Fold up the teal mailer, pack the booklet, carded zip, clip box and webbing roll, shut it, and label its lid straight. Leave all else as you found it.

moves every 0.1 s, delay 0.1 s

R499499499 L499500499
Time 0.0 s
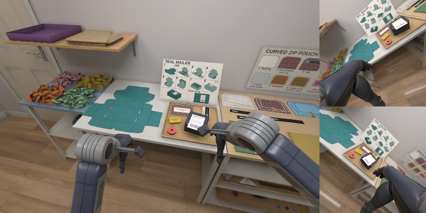C539 R551614331500600500513500599096t515488623i521606624m504606625r487607622l472604602e607599269 L467629331500600500487500401096t515512623i521394624m504394625r487393622l472396602e449637260 E507539

B501502500
B505506499
B511512498
R498500501 L498500501 B516519498
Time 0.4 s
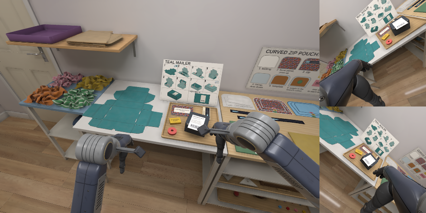C539 R551614332500600500513500599096t515488623i521606624m504606625r487607622l472604602e607599269 L467629332500600500487500401096t515512623i521394624m504394625r487393622l472396602e449638260 E506539

B520525497
B525530496
B529535496
B532540496
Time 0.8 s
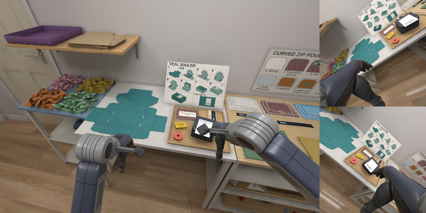C539 R551614332500600500513500599096t515488623i521606624m504606625r487607622l472604602e609599268 L467629332500600500487500401096t515512623i521394624m504394625r487393622l472396602e450637258 E506539

B535544495
B539547494
B541549494
B542551494
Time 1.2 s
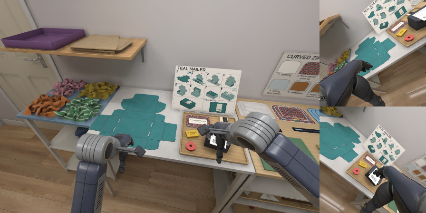C539 R551614331500600500513500599096t515488623i521606624m504606625r487607622l472604602e609599267 L467629332500600500487500401096t515512623i521394624m504394625r487393622l472396602e451637257 E506539

B543552493
B544553493
B544553494
B543552494
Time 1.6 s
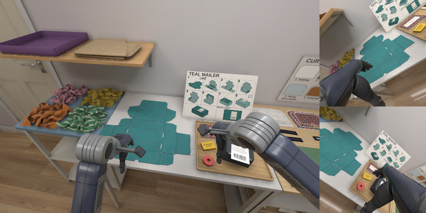C539 R551614331500600500513500599096t515488623i521606624m504606625r487607622l472604602e610599266 L467629331500600500487500401096t515512623i521394624m504394625r487393622l472396602e452637257 E507539

B541550494
B539548494
B537545494
B534541495
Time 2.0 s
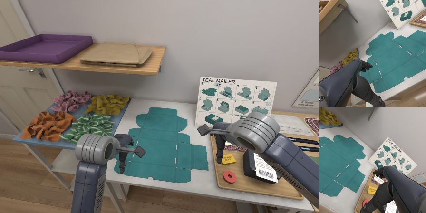C539 R551614331500600500513500599096t515488623i521606624m504606625r487607622l472604602e610599266 L467629331500600500487500401096t515512623i521394624m504394625r487393622l472396602e452637257 E507539

B531537495
B527532496
B522527497
B517521498
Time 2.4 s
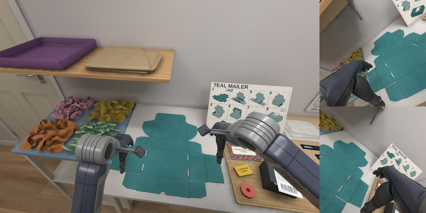C539 R551614331500600500513500599096t515488623i521606624m504606625r487607622l472604602e609599267 L467629331500600500487500401096t515512623i521394624m504394625r487393622l472396602e451637257 E507539

B512515498
B508509499
hold
hold
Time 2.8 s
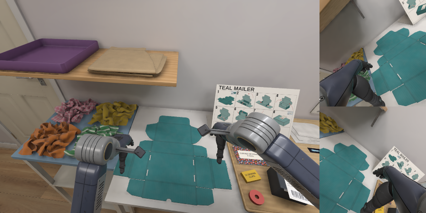C539 R551614331500600500513500599096t515488623i521606624m504606625r487607622l472604602e608599268 L467629331500600500487500401096t515512623i521394624m504394625r487393622l472396602e450637259 E507539

hold
hold
hold
hold
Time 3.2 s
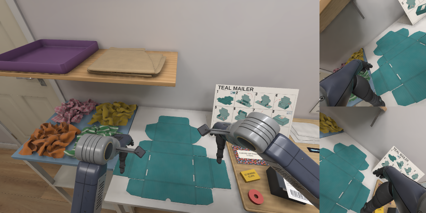C539 R551614331500600500513500599096t515488623i521606624m504606625r487607622l472604602e607599269 L467629331500600500487500401096t515512623i521394624m504394625r487393622l472396602e449637260 E506539

E491506
E471520
E451534
E447538
